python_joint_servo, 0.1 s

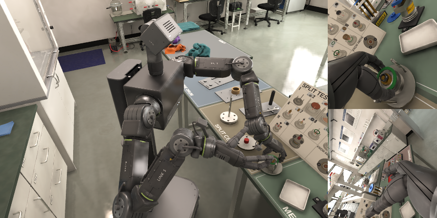R joints 15 53 19 142 48 -67 132, 476 -273 409, 69 73 5, 71 -65 -27, 81, tips 13 -10 103, 18 89 104, 3 90 105, -11 90 102, -24 88 86. L joints 95 12 -119 88 55 -65 103, 579 13 59, 0 0 -100, -98 -19 0, 50, tips 13 -7 104, 20 -70 105, 6 -70 105, -9 -36 47, -19 -35 43. Torso joints 746. Base. Camera 434 -729 852, -36 72 -60, 92 39 -8
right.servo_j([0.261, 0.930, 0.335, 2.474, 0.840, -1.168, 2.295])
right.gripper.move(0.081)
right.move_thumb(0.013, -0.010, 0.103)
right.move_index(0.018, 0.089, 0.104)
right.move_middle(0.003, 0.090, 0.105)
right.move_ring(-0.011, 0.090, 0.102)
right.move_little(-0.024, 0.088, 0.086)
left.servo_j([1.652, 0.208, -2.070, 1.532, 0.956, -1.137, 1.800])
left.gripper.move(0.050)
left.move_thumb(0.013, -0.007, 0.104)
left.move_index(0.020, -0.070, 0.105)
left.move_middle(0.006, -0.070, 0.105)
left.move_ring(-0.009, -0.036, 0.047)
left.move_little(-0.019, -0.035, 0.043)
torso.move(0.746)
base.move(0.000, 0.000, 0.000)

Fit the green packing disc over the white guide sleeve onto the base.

left.servo_j([1.644, 0.205, -2.073, 1.525, 0.950, -1.134, 1.803])
left.gripper.move(0.035)
left.move_thumb(0.013, -0.018, 0.103)
left.move_index(0.018, -0.065, 0.105)
left.move_middle(0.006, -0.064, 0.104)
left.move_little(-0.018, -0.035, 0.043)
